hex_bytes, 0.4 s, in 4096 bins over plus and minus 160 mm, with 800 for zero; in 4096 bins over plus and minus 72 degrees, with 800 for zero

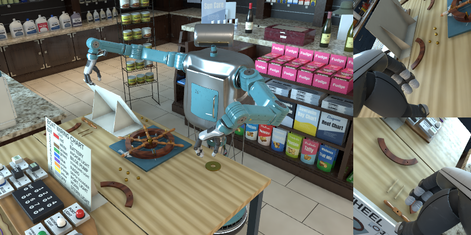R -504 679 1785, 25 94 24, -67 35 -66, 32, tips 15 24 125, 21 70 125, 4 70 125. L 107 727 1061, 0 100 0, 99 0 -16, 30, tips 15 -24 124, 21 -69 125, 4 -70 125. Base. Camera 991, -1 47 88, 100 3 0

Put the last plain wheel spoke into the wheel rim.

7F17C49AA80A7F8803ACA800800800800800800800800800800800800800800800AE2800800800800800800800800800800800800
